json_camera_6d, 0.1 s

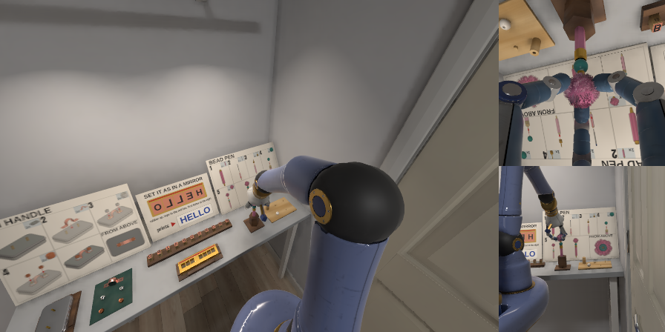R 23 160 746, -12 44 89, -93 -36 5, 27, tips 0 -22 145, 18 11 145, -19 11 145. Base. Camera 729, 0 -82 -58
{"arm": {"position": [0.023, 0.160, 0.746], "rotation": [-0.339, 0.824, -0.453, -0.933, -0.358, 0.048], "gripper": 0.027, "thumb": [0.000, -0.022, 0.145], "index": [0.018, 0.011, 0.145], "middle": [-0.019, 0.011, 0.145]}, "base": [0.000, 0.000, 0.000]}

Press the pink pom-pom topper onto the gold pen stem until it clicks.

{"arm": {"position": [0.023, 0.159, 0.746], "rotation": [-0.339, 0.824, -0.453, -0.932, -0.358, 0.047], "gripper": 0.013, "thumb": [0.000, -0.005, 0.137], "index": [-0.004, -0.001, 0.133], "middle": [0.003, -0.002, 0.132]}, "base": [0.000, 0.000, 0.000]}
